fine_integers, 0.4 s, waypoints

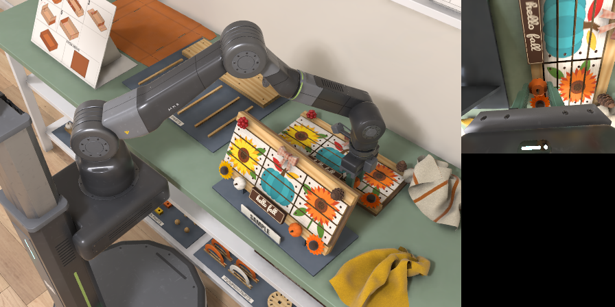R 523 -502 66, -1 -1 -100, 100 -2 -1, 36. Base. Camera -407 -930 1229, 49 48 -73, 68 -73 -2
52281,-50230,6613,22464,21958,-215,3613,0,0,0

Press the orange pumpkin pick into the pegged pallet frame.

52284,-50236,5476,22463,21958,-214,0,6,-18,1
